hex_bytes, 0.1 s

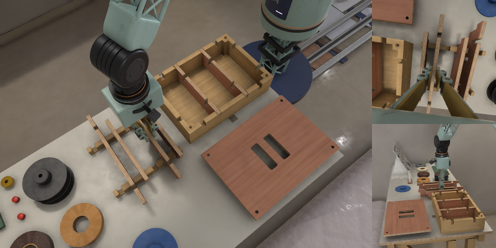R -149 771 366, 0 100 0, -81 0 -59, 11. Camera 1659, -4 89 45, 100 4 0

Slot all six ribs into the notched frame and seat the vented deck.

7FF80178D800800800FFE
